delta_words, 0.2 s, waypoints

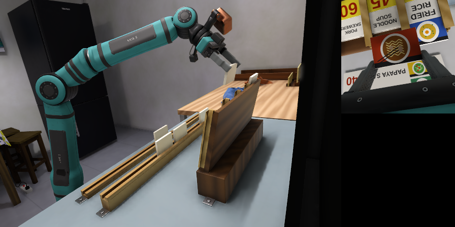R 196 68 676, 59 70 -41, 57 0 82, 86. Camera 373, -3 30 95, 99 11 0

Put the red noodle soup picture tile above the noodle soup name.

R right 38 down 3 near 50 tipaway 0 close 10
